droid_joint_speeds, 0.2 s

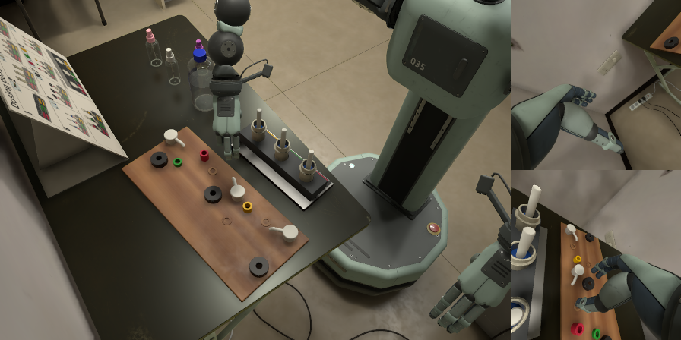R joints 134 53 38 112 30 -11 -75, 496 -215 120, -1 0 -100, 70 71 -1, 50, tips 12 8 105, 20 70 105, 5 71 105, -8 33 55. L joints 151 55 43 119 60 1 -32, 487 281 216, 0 0 -100, -100 0 0, 81, tips 13 10 103, 18 -89 104, 3 -89 105, -11 -90 102. Torso joints 630. Base. Camera 845 209 827, -39 -40 -83, -73 69 1

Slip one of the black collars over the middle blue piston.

[-0.75, -0.52, 0.24, -0.82, -0.29, -0.07, -0.07, 0.39, 0.000, 0.000, 0.000, 0.000, 0.000, 0.000, 0.000, 0.000, 0.000, 0.000, 0.000, 0.000, -0.01, 0.00, -0.01, 0.01, -0.01, 0.02, 0.00, 0.00, 0.000, 0.000, 0.000, 0.000, 0.000, 0.000, 0.000, 0.000, 0.000, 0.000, 0.000, 0.000, 0.006, 0.000, 0.000, 0.00]
